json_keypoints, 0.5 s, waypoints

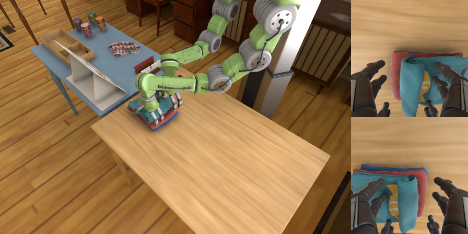R 448 46 85, 8 -1 -100, -54 84 -5, 105, tips 19 -60 147, 18 60 147, -18 60 147, -18 -61 146. L 554 115 85, 3 -13 -99, 54 -83 12, 104, tips 18 60 147, 18 -60 147, -18 -60 147, -18 61 147. Base. Camera 561 864 972, -11 -62 -78, -98 22 -4
{"right": {"points": [438.2, 47.1, 204.9, 481.6, -5.9, 88.3, 414.3, 98.8, 82.3], "thumb": [18.6, -60.2, 146.5], "index": [18.4, 60.3, 146.6], "middle": [-18.4, 60.3, 146.7], "ring": [-18.4, -60.8, 146.4]}, "left": {"points": [551.0, 129.7, 204.4, 587.9, 62.9, 92.9, 520.4, 166.3, 77.9], "thumb": [18.2, 60.1, 146.7], "index": [18.4, -60.2, 146.6], "middle": [-18.4, -59.9, 146.6], "ring": [-18.4, 60.9, 146.8]}, "base": [0.0, 0.0, 0.000]}

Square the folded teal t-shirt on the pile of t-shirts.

{"right": {"points": [387.9, 128.2, 199.1, 426.8, 80.7, 78.6, 359.7, 185.6, 80.0], "thumb": [18.6, -60.1, 146.2], "index": [18.4, 60.1, 146.8], "middle": [-18.4, 60.1, 146.4], "ring": [-18.4, -60.9, 146.1]}, "left": {"points": [499.4, 209.4, 196.2, 532.2, 148.5, 80.1, 465.2, 253.0, 72.9], "thumb": [18.2, 60.2, 146.7], "index": [18.4, -60.1, 147.0], "middle": [-18.4, -59.7, 146.5], "ring": [-18.4, 60.8, 146.9]}}
